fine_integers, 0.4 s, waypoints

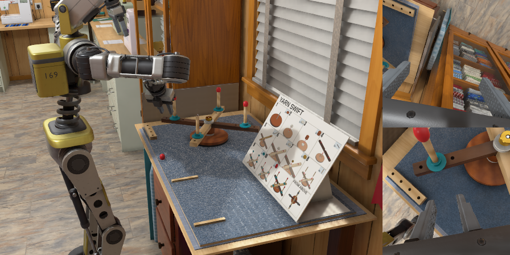R 367 -74 167, 38 36 -85, 69 -72 0, 33. L 324 340 437, 26 0 -97, 0 100 0, 110. Base. Camera -227 -1614 778, 38 84 -39, 90 -43 -2
36739,-7438,16700,-26433,-10604,-7428,3295,32411,33956,43730,-13,28812,-18,11000,0,0,0

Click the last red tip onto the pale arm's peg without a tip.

33376,-12950,12736,-22791,-15693,-6337,3295,32404,33968,43725,-14,28811,-7,11000,-7,0,0
